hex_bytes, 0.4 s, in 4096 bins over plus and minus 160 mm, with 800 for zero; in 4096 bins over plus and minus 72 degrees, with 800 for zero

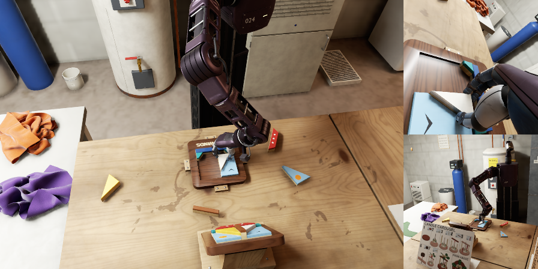R 75 833 577, 0 100 -1, -89 0 45, 25, tips 13 20 104, 20 59 106, 5 56 105, -9 36 47, -18 35 42. Base. Camera 874, 0 78 63, 100 0 0

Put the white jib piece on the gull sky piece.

7FE7FE7E9800800800B4B7EB7258348198B28317FF848813800800800800800800800800800
